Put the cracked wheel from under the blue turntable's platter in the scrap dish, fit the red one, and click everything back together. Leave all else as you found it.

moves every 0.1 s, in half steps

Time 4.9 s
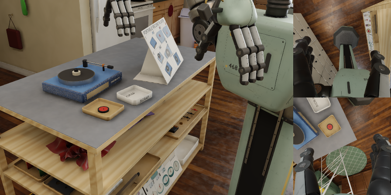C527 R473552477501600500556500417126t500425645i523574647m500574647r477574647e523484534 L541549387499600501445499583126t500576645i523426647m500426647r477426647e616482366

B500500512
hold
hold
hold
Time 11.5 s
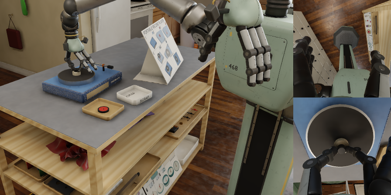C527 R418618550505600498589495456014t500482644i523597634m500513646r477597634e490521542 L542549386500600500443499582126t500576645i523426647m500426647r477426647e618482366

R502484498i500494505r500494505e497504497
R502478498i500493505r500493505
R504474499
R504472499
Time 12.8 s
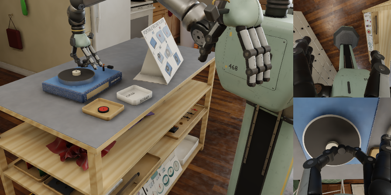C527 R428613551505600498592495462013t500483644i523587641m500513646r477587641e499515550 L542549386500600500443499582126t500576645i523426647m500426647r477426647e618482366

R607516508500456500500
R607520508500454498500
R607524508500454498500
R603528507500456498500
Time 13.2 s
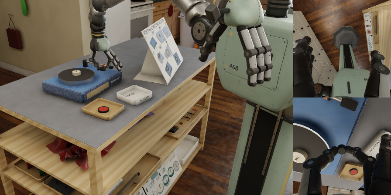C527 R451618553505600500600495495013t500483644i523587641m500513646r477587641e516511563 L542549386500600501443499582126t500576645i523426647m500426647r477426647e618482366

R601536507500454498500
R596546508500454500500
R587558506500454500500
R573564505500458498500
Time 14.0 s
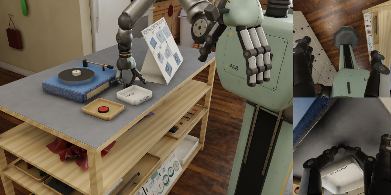C527 R478640555505600502592494540013t500483644i523587641m500513646r477587641e524512569 L542549386500600500443499582126t500576645i523426647m500426647r477426647e617482366

R504512501
R504506501
hold
hold
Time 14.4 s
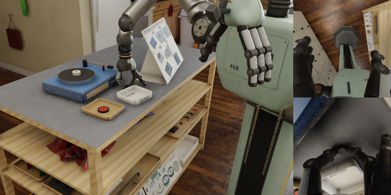C527 R478641555504600502592495540012t500484643i523587641m500514646r477587641e524513569 L543549386499600500443499582126t500576645i523426647m500426647r477426647e617482366

R504502501t500517492m500472485
R504498501t500506498m500489496
R504496501t500499500m500499500
Rm500501500
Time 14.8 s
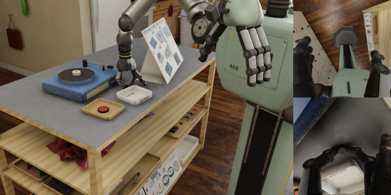C527 R478641555505600502592495540015t500483644i523587641m500515646r477587641e524513569 L542549386500600500443499582126t500576645i523426647m500426647r477426647e617482366

Rt500499500
R502498498t500499500
Rt500497500m500501499
R502494498t500498500m500500499
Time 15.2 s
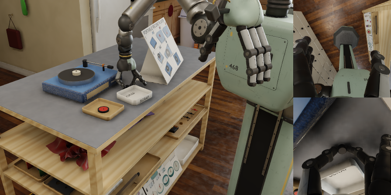C527 R478641555505600502592494540018t500481644i523587641m500517646r477587641e524512569 L542549386500600500443499582126t500576645i523426647m500426647r477426647e617482366

R502474498t500494500i500503498m500505499r500503498
R500448500500502502500t500490501i500508494m500509501r500508494
R486430499500512502500t500488501i500511492m500513501r500511492
R468426497500524500500t500490501i500511491m500511501r500511491
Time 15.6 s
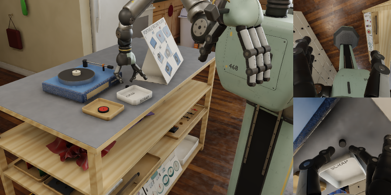C527 R476632555504600502593495536034t500473644i523593637m500524646r477593637e528507568 L542549386500600500443499582126t500576645i523426647m500426647r477426647e618482366

R440436495500536500500i500509493r500509493
R418452493500542500500
R410464491498544500500i500503497r500503497
R408466491500544500500i500501499r500501499
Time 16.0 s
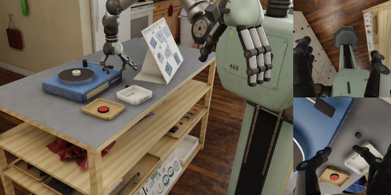C527 R460621554505600500600495508046t500467645i523602630m500531647r477602630e522509565 L542549386500600500443499582126t500576645i523426647m500426647r477426647e617482366

R408468491500542500500i500501499r500501499
R408470491500544500500
R406472490500544500500
R406476490500542502500
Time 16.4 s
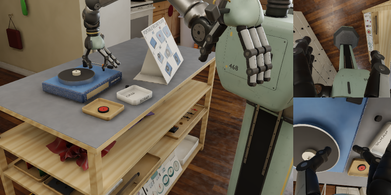C527 R439615552506600498597494475046t500467645i523601631m500531647r477603629e507514558 L542549386499600500443499582126t500576645i523426647m500426647r477426647e618482366

R408480491502536502500
R416486492502528502500i500502498
R434500494500514502500
R456512497
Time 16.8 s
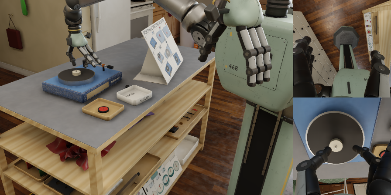C527 R421613550506600498589494455047t500467645i523601631m500531647r477603629e493519544 L542549386499600500443499582126t500576645i523426647m500426647r477426647e618482366

R480508498500500502500
R496500499
hold
hold
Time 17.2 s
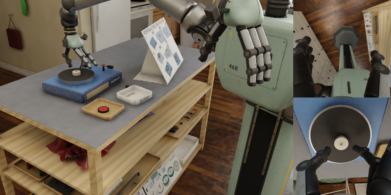C527 R418614550505600497589494455047t500467645i523601631m500531647r477603629e490521542 L542549386499600500443499582126t500576645i523426647m500426647r477426647e618482366

R504516499
R504532499t500501500i500502498m500498500
R504534501t500505500m500495500
R502524500
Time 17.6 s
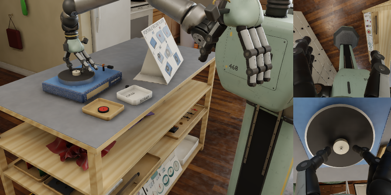C527 R418620550505600497589494455044t500468645i523600631m500530647r477603629e490523543 L542549386500600500443499582126t500576645i523426647m500426647r477426647e618482366

R504512499t500505500m500495500
Rt500505500m500495500
Rt500505500m500495500
Rt500499500m500495500
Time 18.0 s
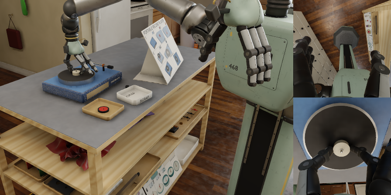C527 R418621550504600497589495455035t500472645i523600632m500524647r477603629e489524544 L542549386499600500443499582126t500576645i523426647m500426647r477426647e618482366

Rt500505499m500493498
Rt500515495i500499500m500478491r500496504
Rt500525491i500497503m500466483r500494505
Rt500527489i500494505m500463481r500494505
R502496500i500494504r500494505
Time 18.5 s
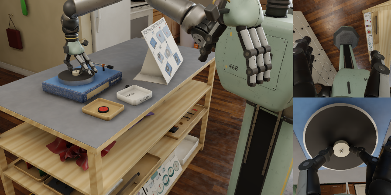C527 R418622550505600497589495456031t500473644i523596635m500522646r477598633e489524544 L542549386500600500443499582126t500576645i523426647m500426647r477426647e618482366

R504494501i500494504r500494505
R504490499t500526490i500496503r500493505
R504486499i500494504r500494504
R504476499
